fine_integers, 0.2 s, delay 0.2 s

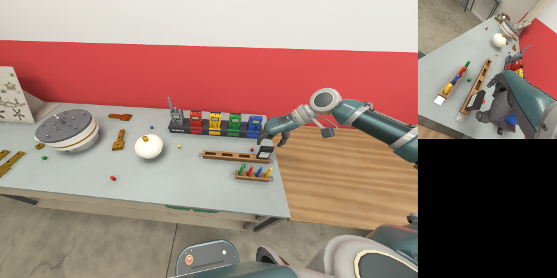R 432 -313 931, 0 0 -100, 27 96 0, 45, tips 15 6 124, 14 87 125, 7 44 74, -10 40 66, -21 39 59. Base. Head -9 50. Camera 128 -18 1377, 63 -10 -77, -16 -99 0
43164,-31350,93079,4249,31112,-61,4451,1517,581,12443,1444,8695,12549,653,4368,7393,-1033,4041,6621,-2124,3944,5921,0,0,0,-1606,8741

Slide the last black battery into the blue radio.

43258,-31482,90337,3978,31157,-47,4481,1515,574,12444,1447,8715,12549,655,4361,7316,-1037,4047,6641,-2153,3944,5850,2,-1,3,-1600,8742
